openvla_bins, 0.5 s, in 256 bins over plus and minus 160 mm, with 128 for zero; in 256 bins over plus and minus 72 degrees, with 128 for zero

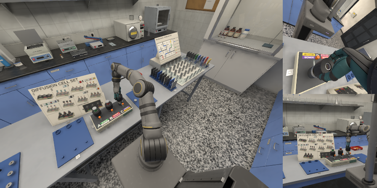R -175 18 732, 0 68 73, -11 73 -67, 46, tips 13 7 105, 18 66 105, 3 66 105. Base. Camera 697, 0 -68 -73

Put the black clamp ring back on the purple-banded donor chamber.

129 138 138 128 128 128 101 128 128 128 128 128 128 128 128 128 128 128 128
